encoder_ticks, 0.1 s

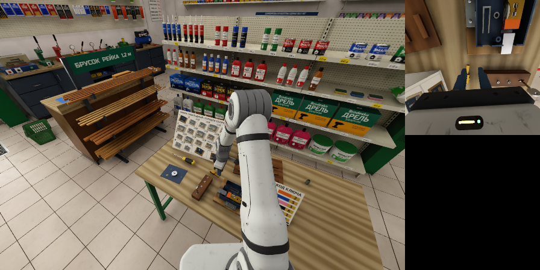R joints -3 42 112 0 26 123, 552 26 87, 1 0 -100, -87 49 -1, 26. Torso joints 602. Base. Camera 8 148 824, 77 -2 -64, -3 -100 0
2013,2523,3324,2043,2341,3442,26,602,0,0,2048

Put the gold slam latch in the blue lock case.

2001,2554,3267,2053,2366,3598,26,602,0,0,2048
